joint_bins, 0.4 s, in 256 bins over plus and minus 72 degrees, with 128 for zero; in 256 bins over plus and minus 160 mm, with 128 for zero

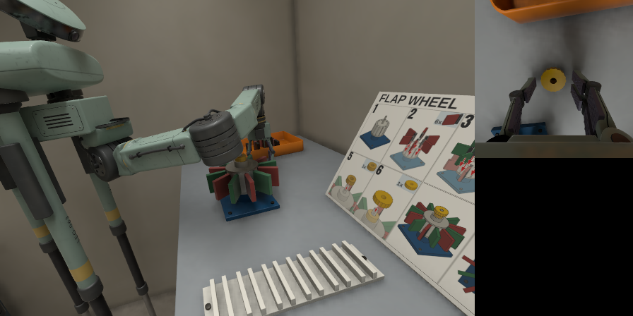R joints 44 98 -80 108 -79 97 -17, 687 88 36, 0 0 -100, 99 -14 0, 64. Torso joints 619. Base. Camera 465 -685 349, 16 93 -34, 97 -22 -14

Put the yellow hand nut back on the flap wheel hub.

128 126 126 129 126 126 128 136 128 128 128 128
